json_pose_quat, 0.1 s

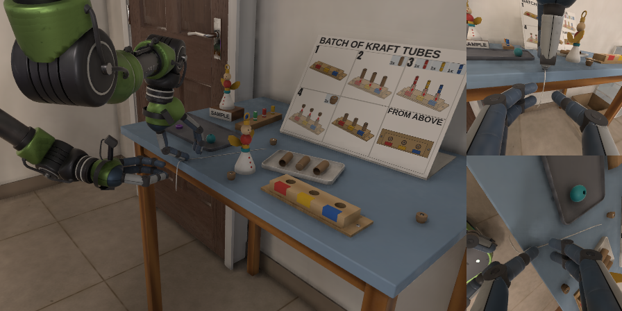R 465 24 824, 47 -16 -87, 82 -28 50, 15, tips 0 -17 145, 12 15 147, -12 16 146. L 393 48 779, 93 -34 -14, -34 -94 0, 22, tips 0 20 146, 12 -19 147, -12 -19 147. Base. Camera -26 -704 1185, 60 70 -39, 76 -65 2
{"right": {"position": [0.465, 0.024, 0.824], "rotation": [0.211, 0.785, 0.563, 0.150], "gripper": 0.015, "thumb": [0.000, -0.017, 0.145], "index": [0.012, 0.015, 0.147], "middle": [-0.012, 0.016, 0.146]}, "left": {"position": [0.393, 0.048, 0.779], "rotation": [0.114, 0.743, -0.131, 0.646], "gripper": 0.022, "thumb": [0.000, 0.020, 0.146], "index": [0.012, -0.019, 0.147], "middle": [-0.012, -0.019, 0.147]}, "base": [0.000, 0.000, 0.000]}

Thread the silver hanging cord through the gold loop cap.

{"right": {"position": [0.465, 0.023, 0.823], "rotation": [0.211, 0.785, 0.563, 0.149], "gripper": 0.020, "thumb": [0.000, -0.021, 0.147], "index": [0.012, 0.016, 0.147], "middle": [-0.012, 0.016, 0.147]}, "left": {"middle": [-0.012, -0.018, 0.147]}}
